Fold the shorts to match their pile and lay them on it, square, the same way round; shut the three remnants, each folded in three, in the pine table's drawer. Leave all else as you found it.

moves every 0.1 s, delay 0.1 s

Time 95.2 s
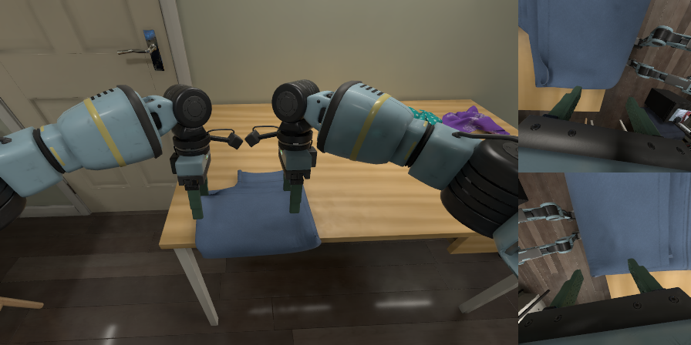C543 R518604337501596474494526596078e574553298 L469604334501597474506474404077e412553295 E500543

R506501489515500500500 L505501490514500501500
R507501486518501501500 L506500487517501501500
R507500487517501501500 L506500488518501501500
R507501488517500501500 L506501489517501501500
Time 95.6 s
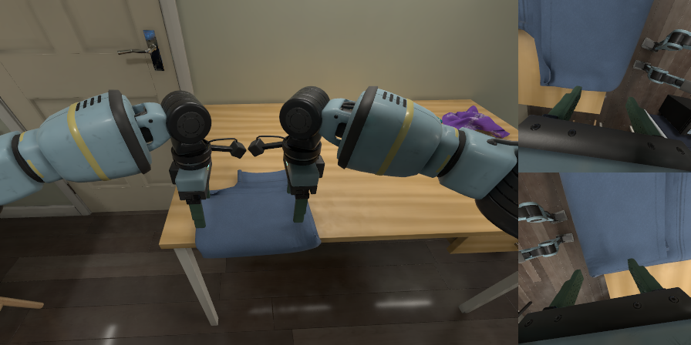C543 R520605332501600497495503600078e587553295 L471605329499600497505497400077e404552293 E500543

R506501487517500501500 L506501488517500500500
R506500486517500501500 L506500488517500500500
R506499487517500501500 L505500488517501501500
R506499487517501501500e519497492 L506499488517501501500e496496498
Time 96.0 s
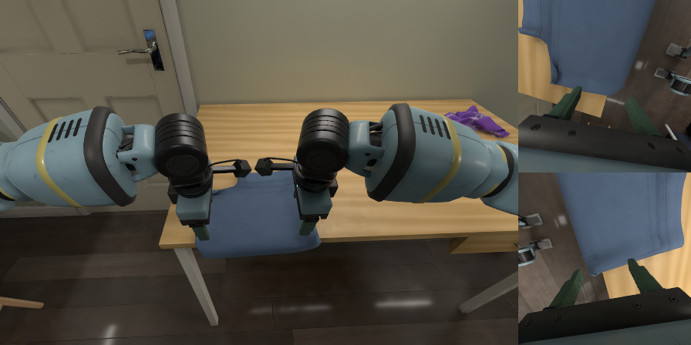C543 R523605327499598520495480598078e596553292 L473605325499598520505520402077e400552291 E500543

R506501488516501501500 L505500488517500501500
R504506490516500501500 L503506490516500501500
R502513492515500500500 L501514492515500501500
R500516493515500500500 L500518493515500501500
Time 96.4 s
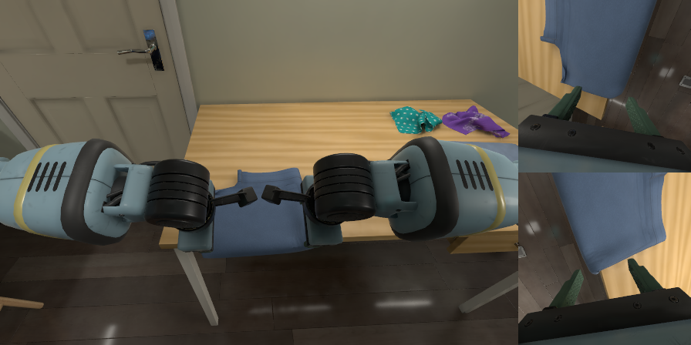C543 R525606322498590543496457590078e602554289 L475606320498590543504543410077e399552290 E500543

R500516493515500500500 L500518492515501501500
R501516493515500500500 L500516492515501501500
R500516493515500501500 L500516492515500501500
R500515493515500501500 L500516492515500501500
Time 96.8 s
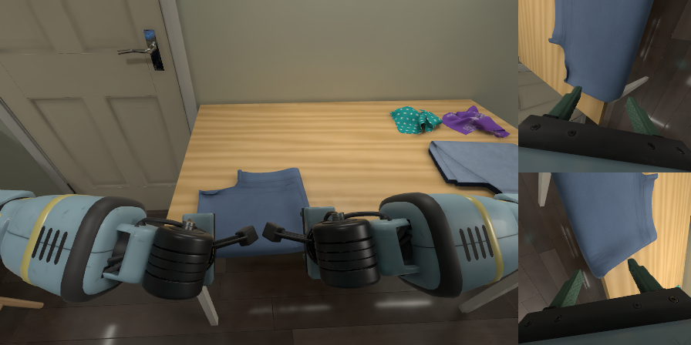C543 R525613319498578562496438578078e603560288 L475613317498578562503562422077e400558290 E500543

R500514494516500501500 L500516493516500501500e511517501
R500513499517500500500 L500514499517500501500
R500511504518500500500e493516498 L501511505518500501500
R500511507519500501500e493516498 L500511508518500501500
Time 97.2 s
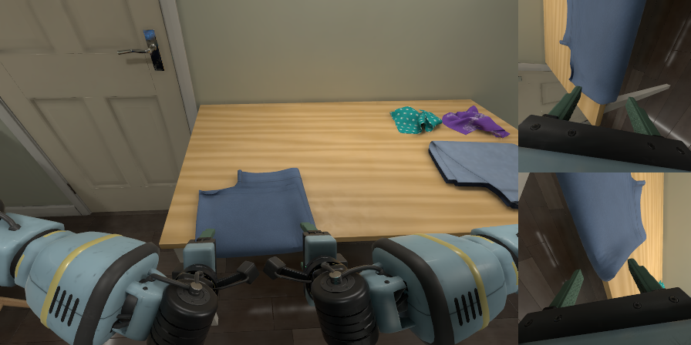C543 R525620318497559581497419558078e601570286 L475621316496558581503581442077e405568290 E500543

R499510507519500501500e493517498 L500511508519500501500
R500510506519500501500e492518497 L500510507519500501500
R500509506518500501500 L500509506518501501500e510520496
R500506503511500500500 L500505504511501501500e504515496
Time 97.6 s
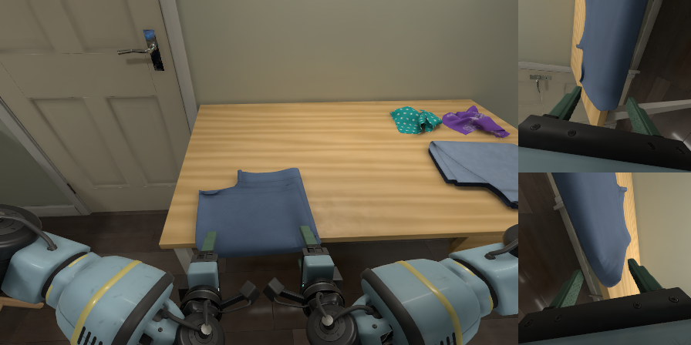C543 R525624320496537593499407537078e598576285 L475624318496537593502593463077e409573290 E500543

L500502501
hold
hold
hold
hold
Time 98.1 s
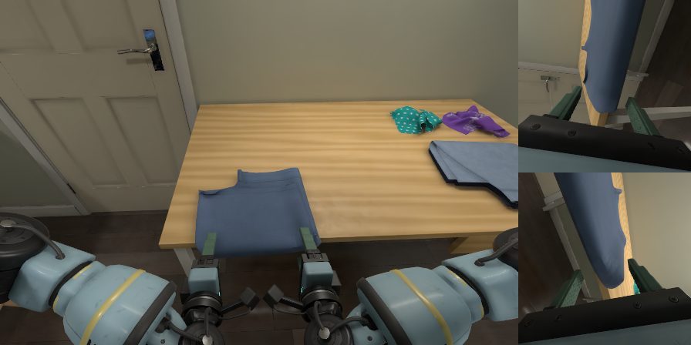C543 R525624320496531595499405531078e597579285 L475625319496531595501595469077e410577289 E500543

R500500501
hold
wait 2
R500502505500500500495 L500502505500500500496
R500504510500500500491 L500505510500500500491
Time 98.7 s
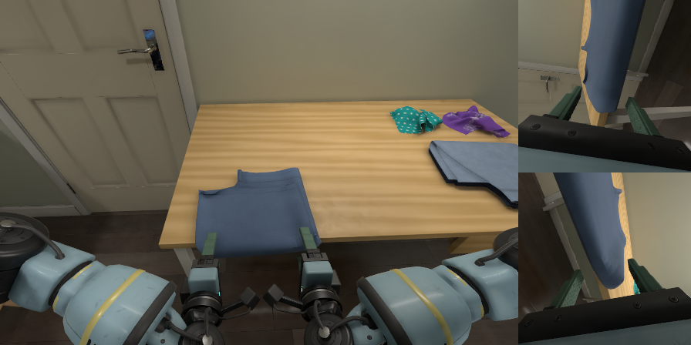C543 R525624321496531595499405531078e597578285 L475625319496531595501595469077e410577289 E500543

R500505512 L499506513
R500505511 L499506512
R500503507
L500501502
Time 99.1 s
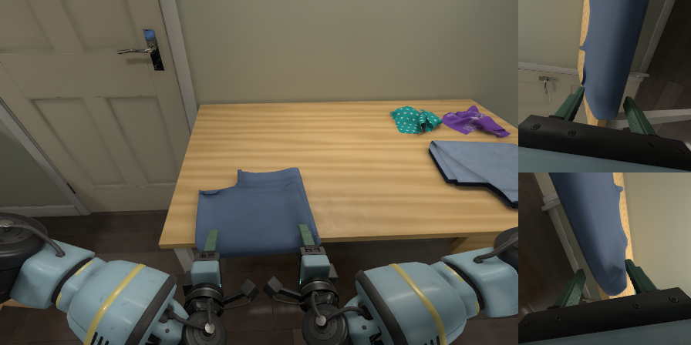C543 R525626325496531595499405531069e597578285 L475627324496531595501595469068e410577289 E500543

hold
L500500500
R500500500500500500488 L500500500500500500489
hold
hold
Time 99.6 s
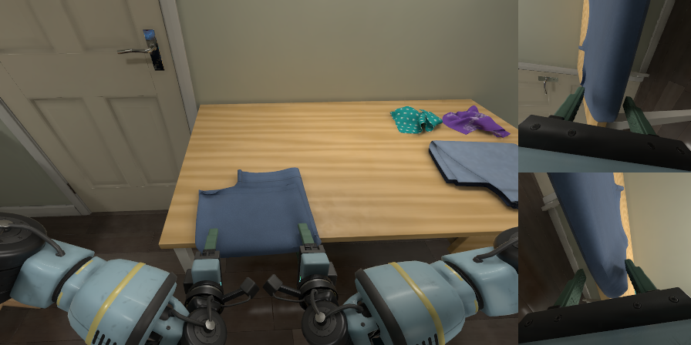C543 R525626326496531595499405531057e597578285 L475628324496531595501595469057e410576289 E500543

hold
R500500500500500500488 L500500500500500500488
hold
R500500500500500500489 L500499500500500500488
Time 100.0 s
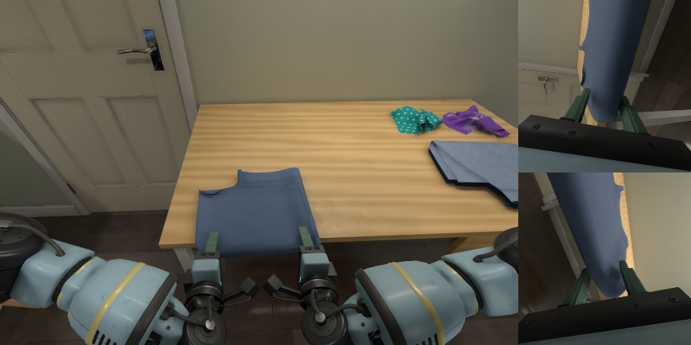C543 R525626326496531595499405531044e597578285 L475628324496531595501595469045e410576289 E500543

hold
hold
L500500501
hold
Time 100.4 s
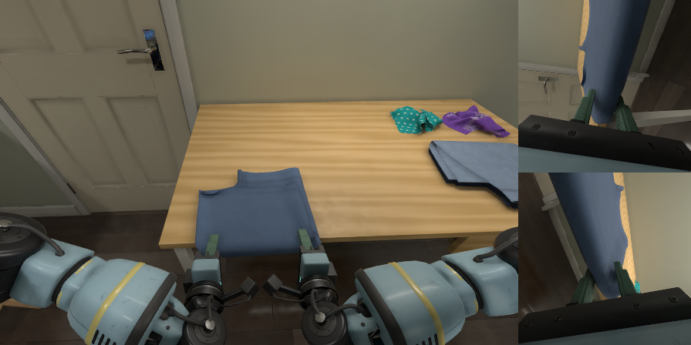C543 R525626326496531595499405531034e597578285 L475627324496531595501595469033e410576289 E500543

hold
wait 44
R500500501500500500490 L500500500500500500490
R500500501500500500490 L500500500500500500490
R500500500500500500490 L500500500500500500490
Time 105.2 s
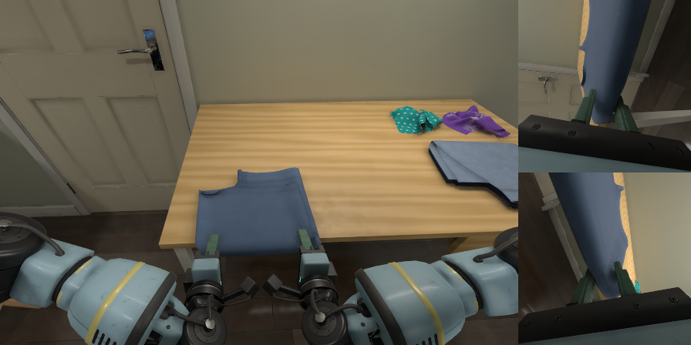C543 R525626326496531595499405531033e597578285 L475627324496531595501595469025e410576289 E500543

R500500500500500500490 L500500500500500500490
R500500500500500500490 L500500500500500500491
R500500500500500500493 L500502499500500500491
R500500500500500500493 L500502499499500500492
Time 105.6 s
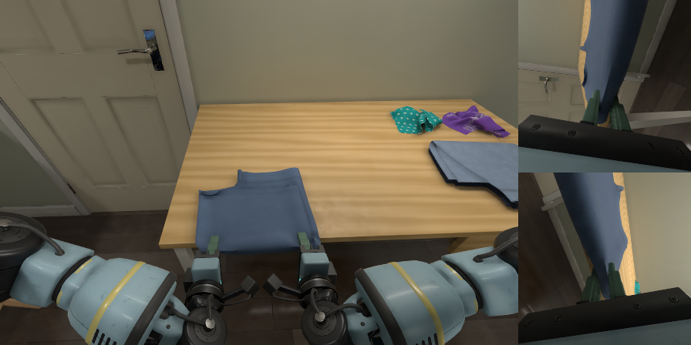C543 R525626326496531595499405531014e597578285 L475627325496531595501595470017e410576289 E500543

R500501500500500500495 L500502499499500500492
R500501500500500500495
R500501500500500500495
hold
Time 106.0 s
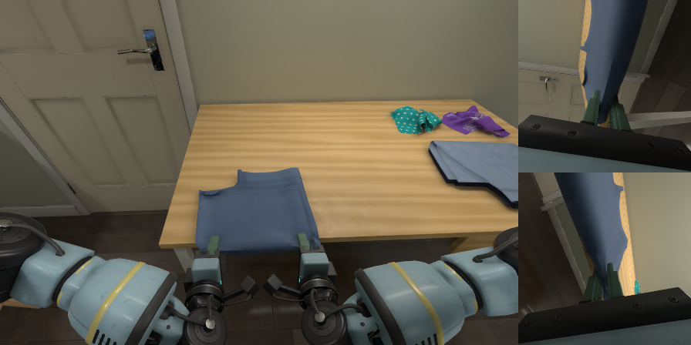C543 R525626326496531595499405531009e597578285 L475627325496530595502595470016e410576289 E500543

hold
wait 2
R500495500498500500500 L500497499498500501500
R500491500497500500500 L500492500496500500500
R500488501497500500500e503488503 L500489500496500500500
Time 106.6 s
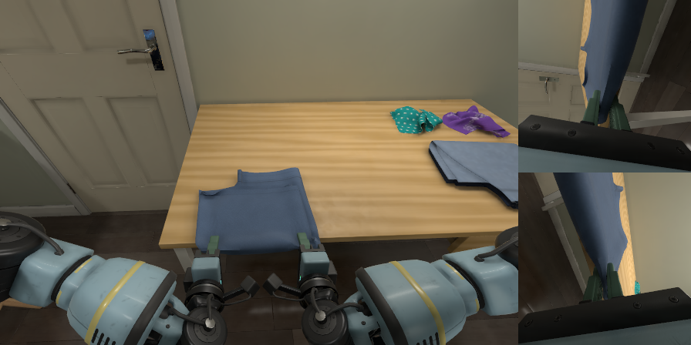C543 R525625326496532595499405532009e597578285 L475626324496532595501595468016e410576289 E500543

R500488501497500500500 L500488501497500500500
R500488501497500500500 L500488501497500500500
R500488501496500500500 L499487501496500500500e496488503
R501484504493500500500 L499484504493500500500e494482504
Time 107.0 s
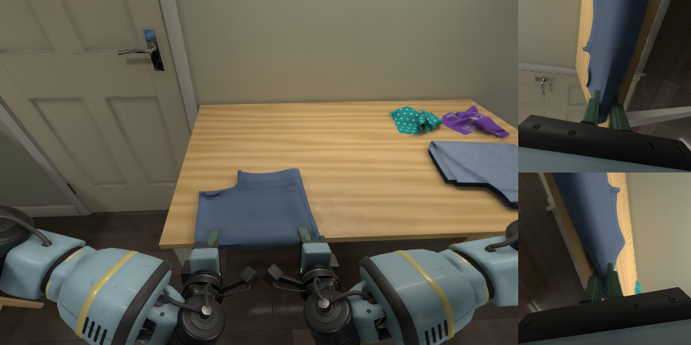C543 R525621326496537593498407537009e598574286 L475621325496537593502593463016e408573290 E500543

R501480506490500500500 L500480506490500500500
R500478507488501500500 L500477507488500500500
R500478506487501500500 L499477506487500499500
R500477506487501499500e504473505 L499477506487500499500
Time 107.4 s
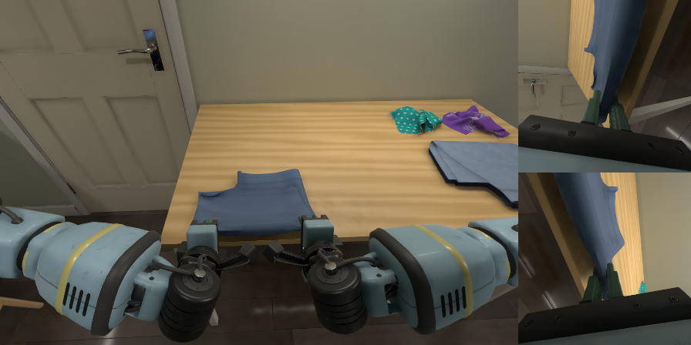C543 R525612329497550586498414550009e601567287 L475612327497551586502586449015e404564291 E500543

R500478506487500499500 L500478506487500500494
R500478506487500500500 L500478506487500500494
R500478505487501500500 L500477506487500499494e495477500
R500477505487501500500 L500476506487500499500e496476500
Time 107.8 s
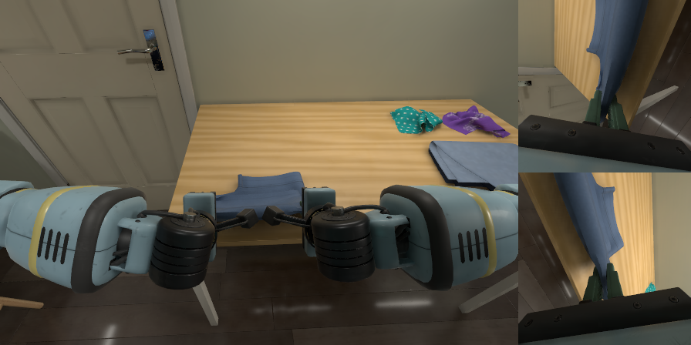C543 R525602331497566575498425566009e603556288 L475603330497566575502575434012e401555291 E500543

R500477505487500500500 L500477506487500500500
R501477505487500500500 L500478506487500500500
R500477505487501500500 L500477505487500499500
R500477505487501500500 L499477505488500499500
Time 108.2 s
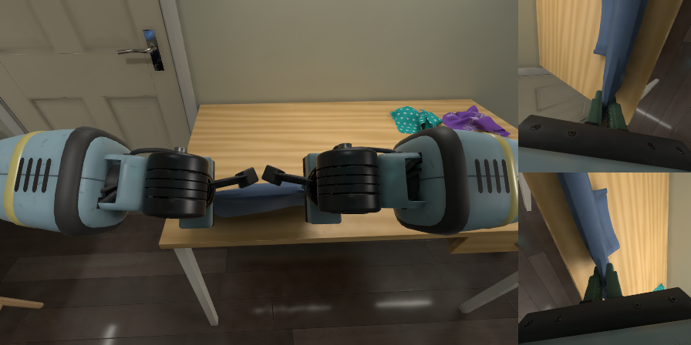C543 R525593334498579561498439579008e603548289 L475593332498580560502561420009e400546291 E500543

R500476504487500500500 L499476505489501500495
R500477504488500499500e495482502 L500477504489501500500
R500476504488500499500e491481503 L500476505488500500500
R500476504488500500500 L500476505488500500500
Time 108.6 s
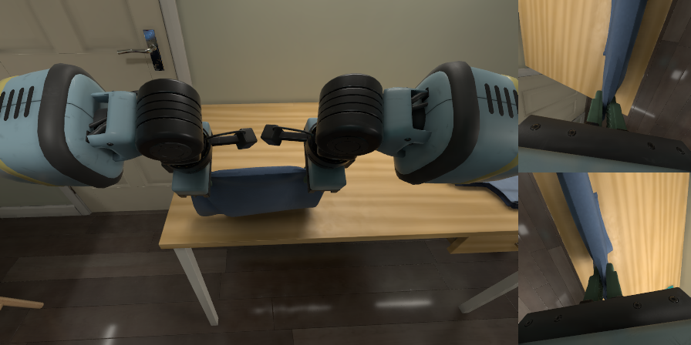C543 R525583336499589546498454589007e600541290 L475583334499589546502546411008e400540291 E500543

R500477504488500500500 L500476505489500500500
R500476504489501500500 L500476504489500499500
R500475504489501500500 L499475504488500499500e510484503
R500475503488500500500 L500475505488500500500
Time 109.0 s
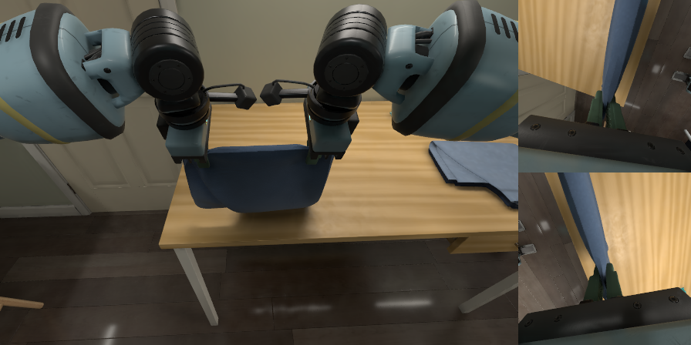C543 R525571338499596528498472596007e595534292 L475571336500596527502527404008e405533292 E500543

R501475503488500500500 L500475505489500500500
R501476504488501500500 L500476504489500500500
R500476504488501500500 L500475504488500500500
R500475504488500500500e480480501 L500475505488500500500e519483502
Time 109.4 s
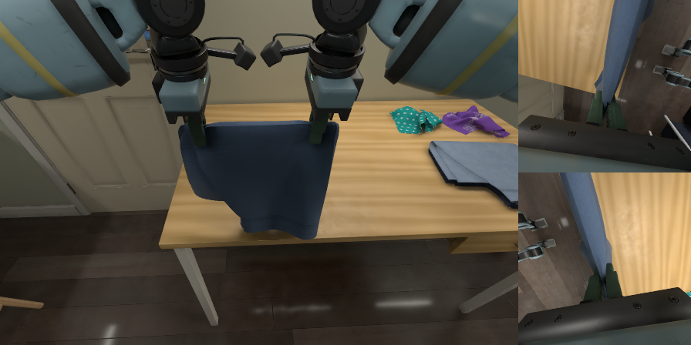C543 R525561339499599510499490599007e587529294 L475561338499599510501510401008e412528294 E500543

R500477503489500500500e481476499 L500476504489501499500e518478500
R500484502 L500485502e511484499
R500494500498500500500 L499495501498500500500
hold
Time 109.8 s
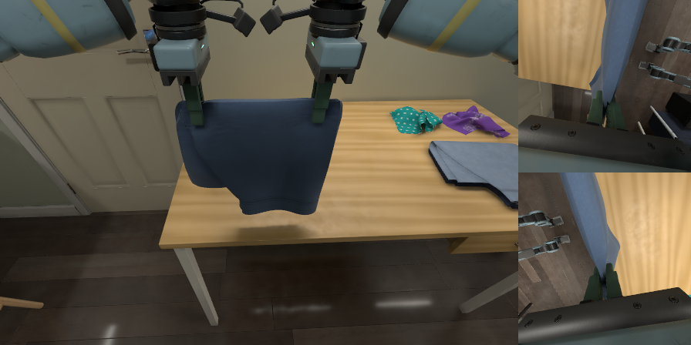C543 R525554340500600500499500600007e582522294 L475554340500600500500500400008e417522294 E500543

L500499500
hold
hold
hold
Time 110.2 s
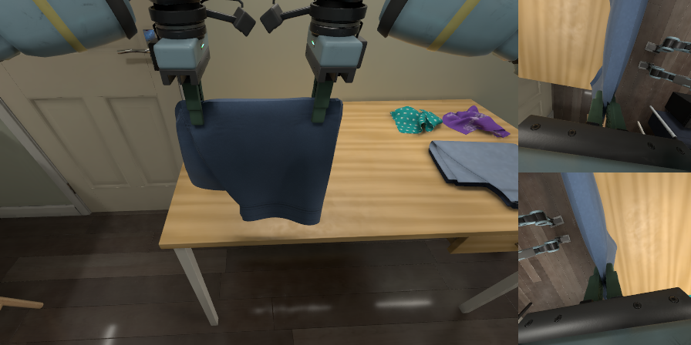C543 R525554340500600500499500600007e582522294 L475554340500600500501500400008e417521294 E500543

hold
hold
R500500500
hold
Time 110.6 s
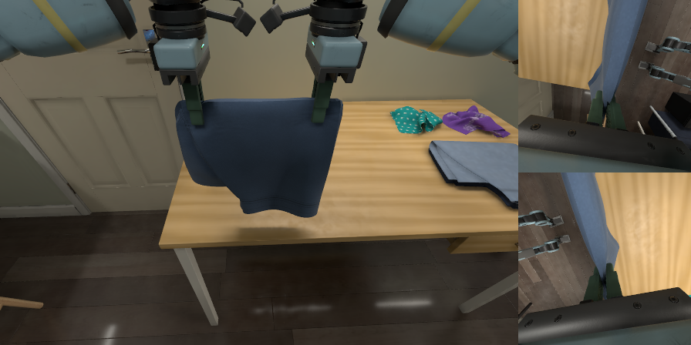C543 R525554340500600500499500600007e582522293 L475554340500600500501500400008e417521293 E500543

hold
hold
hold
hold
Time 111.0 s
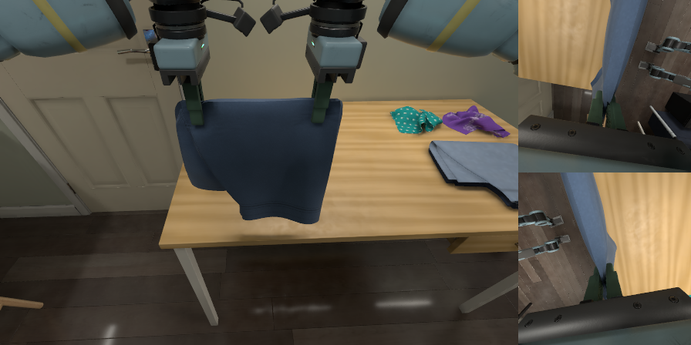C543 R525554340499600500499500600007e582522294 L475554340500600500501500400008e417521294 E500543

hold
hold
hold
hold
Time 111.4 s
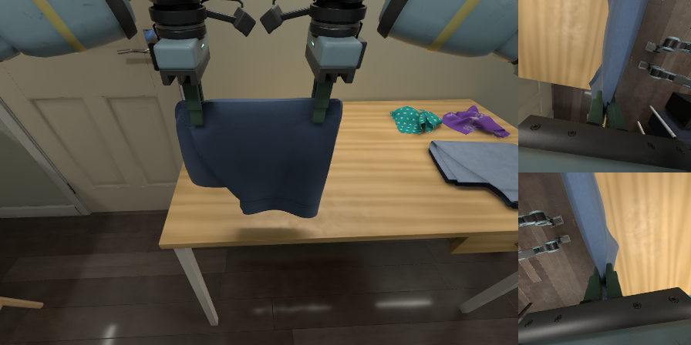C543 R525554340499600500499500600007e582522294 L475554340500600500501500400008e417521294 E500543

hold
hold
hold
hold
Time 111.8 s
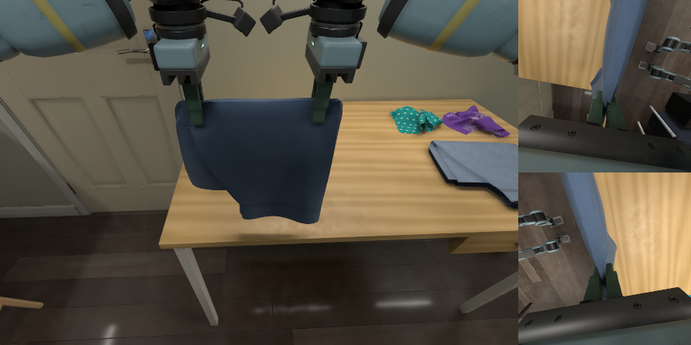C543 R525554340500600500499500600007e582522294 L475554340500600500501500400008e417521294 E500543

hold
hold
hold
hold
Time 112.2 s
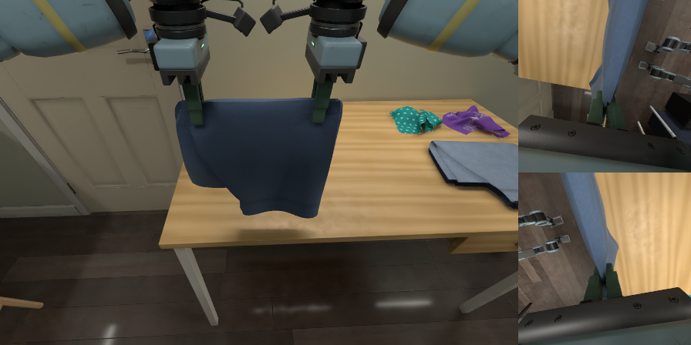C543 R525554340500600500499500600007e582522294 L475554340500600500501500400008e417521294 E500543

hold
hold
hold
hold
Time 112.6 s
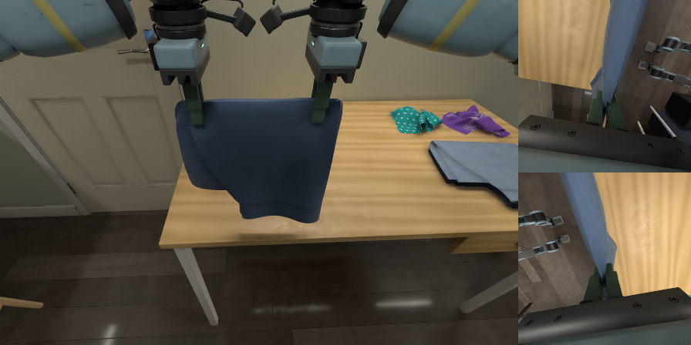C543 R525554340499600500499500600007e582522294 L475554340500600500501500400008e417521294 E500543

hold
hold
hold
hold
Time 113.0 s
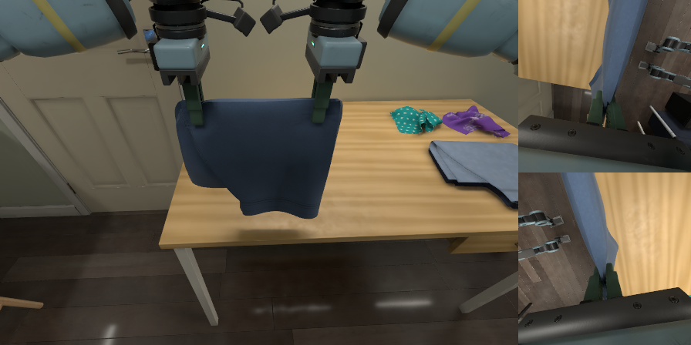C543 R525554340499600500499500600007e582522294 L475554340500600500501500400008e417521294 E500543

hold
hold
hold
hold
